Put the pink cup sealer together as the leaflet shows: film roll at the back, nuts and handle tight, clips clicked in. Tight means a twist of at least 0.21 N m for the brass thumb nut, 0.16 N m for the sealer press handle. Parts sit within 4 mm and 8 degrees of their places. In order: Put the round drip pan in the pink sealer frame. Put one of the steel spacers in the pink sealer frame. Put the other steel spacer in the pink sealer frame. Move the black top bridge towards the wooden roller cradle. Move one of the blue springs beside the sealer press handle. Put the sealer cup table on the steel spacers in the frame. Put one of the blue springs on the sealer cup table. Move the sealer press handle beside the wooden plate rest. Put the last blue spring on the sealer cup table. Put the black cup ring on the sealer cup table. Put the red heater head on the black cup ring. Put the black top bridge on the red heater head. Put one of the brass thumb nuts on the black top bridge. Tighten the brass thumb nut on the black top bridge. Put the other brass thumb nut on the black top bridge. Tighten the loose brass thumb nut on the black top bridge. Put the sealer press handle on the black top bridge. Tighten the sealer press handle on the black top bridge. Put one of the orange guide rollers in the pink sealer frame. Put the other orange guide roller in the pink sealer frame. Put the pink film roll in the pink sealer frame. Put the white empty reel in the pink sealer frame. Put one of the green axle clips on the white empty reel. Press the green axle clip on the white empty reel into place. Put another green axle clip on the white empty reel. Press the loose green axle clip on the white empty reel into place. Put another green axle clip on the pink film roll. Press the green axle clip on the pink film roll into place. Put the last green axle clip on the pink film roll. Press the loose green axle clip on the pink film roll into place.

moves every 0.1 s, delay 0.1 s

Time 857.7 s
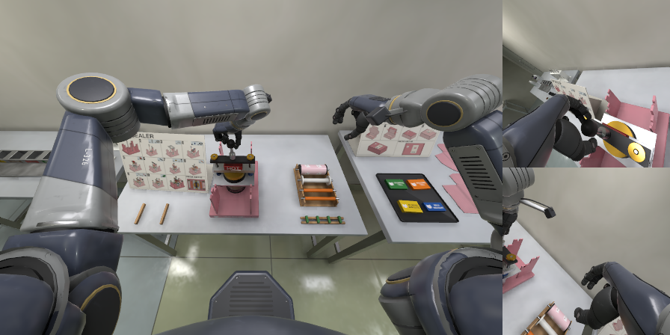C552 R567580349493597525475474593043t514518625i524575625m506576625r490540566l479539560e622579262 L481610365498600497580500440035t514478624i524428625m506428625r490460566l479461560e434546315 E500552

Le496520502
hold
hold
Lt501498500i500503500m500502500
L499499500500502500500t501490500i500511500m500511500
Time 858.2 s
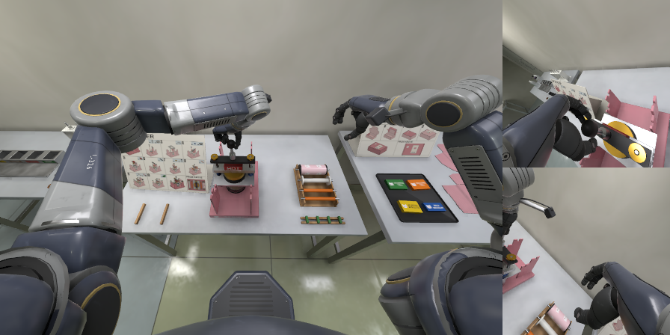C552 R567580348493597525475474593043t514518625i524575625m506576625r490540566l479539560e622579262 L481611365498600497580500440034t515478624i524429625m506428625r490460566l479461560e433551316 E500552

L499499500500504499500t501496500i500502500m500502500
L499500499500506499500t501488497i499505498m500505498r500500498l500500498
L499500498500516500500t502477492i498509496m500508495r500500497l500500497
L499499499501527500500t502472489i498514495m499513494l501500497
L498499499501539500500t502474490m499512495r500500497l501499497e464495488
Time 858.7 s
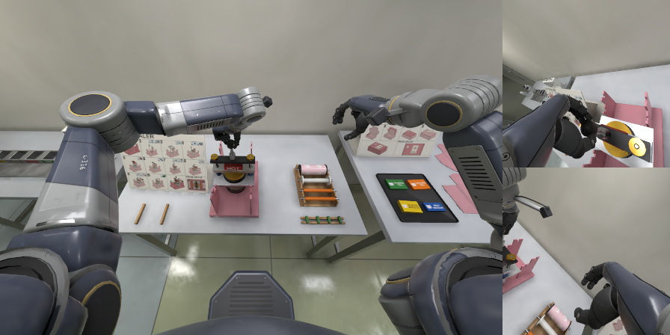C552 R567580348493597525475474593043t514518625i524575625m506576625r490540566l479539560e622579262 L481611365498600498562500422023t516471623i523433625m506433624r490460564l479461557e426551314 E500552

L498499499500548500500t502473490i498515496m500513495r500500497
L498499499500552500500l500500498e454501479
L498499499500552499500r500500497l500500498
L499499499500548499500l500500498e467504480
L499499499500543499500e475503483
